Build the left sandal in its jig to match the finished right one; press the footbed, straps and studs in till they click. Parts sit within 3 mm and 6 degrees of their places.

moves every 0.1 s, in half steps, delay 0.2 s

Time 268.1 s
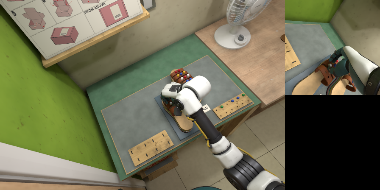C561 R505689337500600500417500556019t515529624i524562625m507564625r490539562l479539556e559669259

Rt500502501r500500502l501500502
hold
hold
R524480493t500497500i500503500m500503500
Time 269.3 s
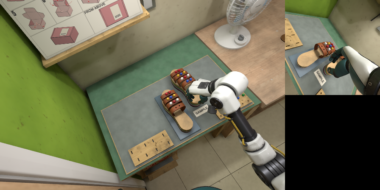C561 R538687337500600501417500556022t515528625i524565625m507565626r490540566l479539560e591677263

R612530524
R612534524
R609538523t500503500m500499500
R601550522t500502500i500499500
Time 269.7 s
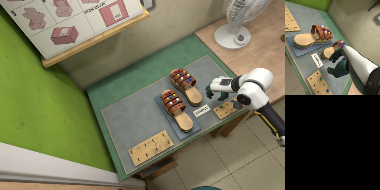C561 R561694343500600500417500556022t515528625i524565625m507565626r490540566l479539560e619671265

R587562519
R567566513
R544556509
R521532503
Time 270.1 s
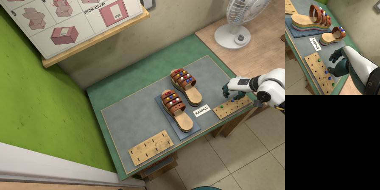C561 R579706347500600500417500556020t515530625i524564625m506564626r490540566l479539560e634665263

hold
hold
hold
hold
